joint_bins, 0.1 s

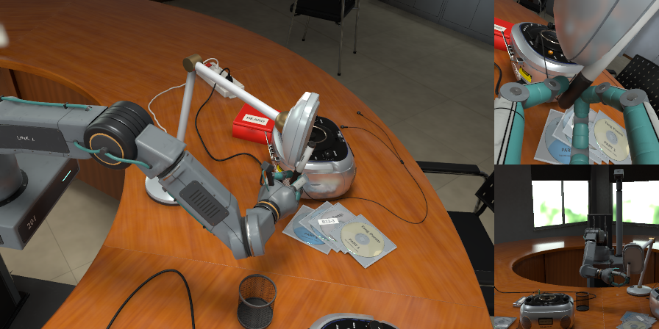R joints 8 72 60 66 92 -62, 783 140 979, 35 93 -11, 92 -36 -13, 12, tips 0 -18 146, 4 11 140, -6 10 141. Torso joints 540. Camera 750 -671 1663, -8 77 -63, 99 16 6

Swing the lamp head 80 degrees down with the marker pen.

127 128 135 129 134 132 32 128 128 128 128 128 128 128 128 128 128
